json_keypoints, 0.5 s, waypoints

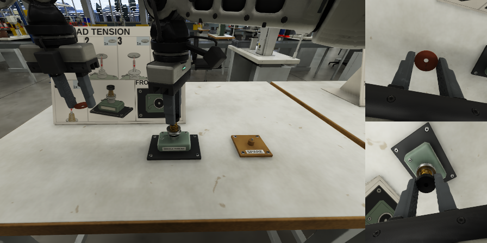R 414 93 99, 0 0 -100, -99 12 0, 26. L 396 308 122, 0 0 -100, 21 -98 0, 34. Base. Head 11 33. Camera 127 17 278, 82 16 -55, 19 -98 0
{"right": {"points": [414.5, 92.4, 219.5, 437.3, 90.2, 99.4, 391.7, 95.5, 99.5]}, "left": {"points": [395.8, 307.2, 242.0, 401.4, 281.3, 121.9, 390.1, 333.9, 122.0]}, "base": [0.0, 0.0, 0.000], "head": [0.189, 0.584]}

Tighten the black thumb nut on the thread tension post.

{"right": {"points": [414.0, 92.6, 220.3, 418.0, 83.5, 100.3, 411.0, 102.3, 100.3]}, "left": {"points": [396.2, 307.6, 241.6, 401.2, 283.2, 121.6, 391.0, 331.7, 121.6]}}
